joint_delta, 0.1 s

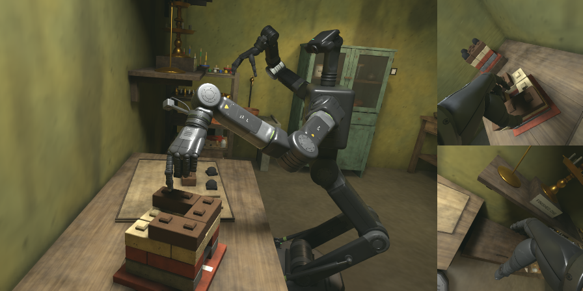R joints 118 42 -63 109 -92 111 -115, 406 -162 1240, 0 0 -100, 100 0 0, 96, tips 15 -12 123, 21 106 124, 4 106 125, -13 107 122, -28 104 102. L joints 51 67 -12 72 25 -100 58, 428 708 1013, 2 0 -100, -11 -99 0, 46, tips 15 -5 125, 15 -88 126, 7 -44 71, -10 -40 63, -22 -39 56. Torso joints 272. Base. Camera 203 1328 1324, 19 -93 -31, -97 -23 8

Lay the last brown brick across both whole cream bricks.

Rt500500500 L520498494496494491490500t500500500i500500500m500500502r500500502l500500501 B500500500
